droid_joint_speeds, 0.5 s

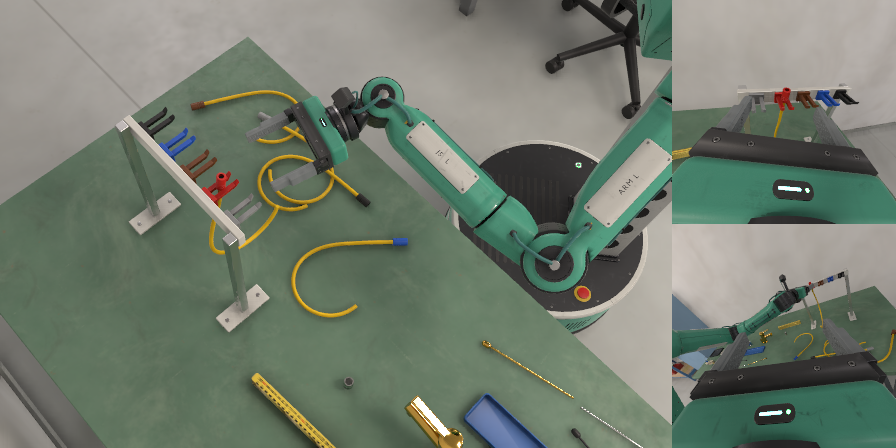R joints 15 14 -9 140 -112 70 -2, 451 -48 1264, 38 92 -10, 87 -40 -28, 110. L joints 36 41 -39 100 -22 -73 70, 742 413 1144, 83 54 -17, 54 -84 -5, 91. Torso joints 790. Camera 613 1004 2167, 0 -43 -90, -99 -12 5

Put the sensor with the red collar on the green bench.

[0.00, 0.00, 0.00, 0.00, 0.00, 0.00, 0.00, 0.00, 0.13, -0.08, -0.02, -0.36, -0.01, 0.23, 0.01, 0.77, -0.001]
